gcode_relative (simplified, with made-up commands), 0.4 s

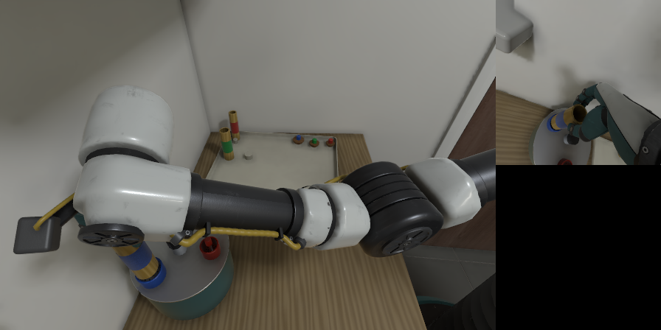R 690 -455 1006, 1 0 -100, 69 -73 0, 35, tips 15 21 125, 24 71 125, 6 72 125, -10 43 56, -22 42 51. Base. Camera 585 -165 1325, -28 -69 -67, -89 45 -9

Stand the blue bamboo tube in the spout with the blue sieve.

G91 G1 X0.4 Y-0.1 Z-10.1 A0.0 B0.0 C0.0 S20.7
